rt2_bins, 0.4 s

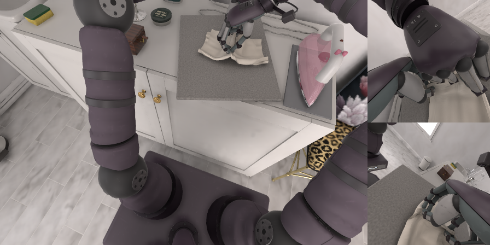R 559 53 930, -2 4 -100, -29 96 4, 0, tips 16 38 138, 23 51 140, 6 48 139, -9 36 57, -23 36 52. L 652 66 930, 0 -2 -100, -27 96 -2, 0, tips 16 -38 138, 24 -51 140, 6 -51 139, -9 -36 58, -23 -35 52. Camera 33 23 1357, 43 17 -89, 36 -93 0

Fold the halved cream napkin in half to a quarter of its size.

0 125 136 133 128 128 128 255 128 128 128 128 128 128 128 127 128 128 128 128 128 128 128 124 140 133 128 128 128 254 128 128 128 128 128 128 128 129 128 128 128 128 128 128 128
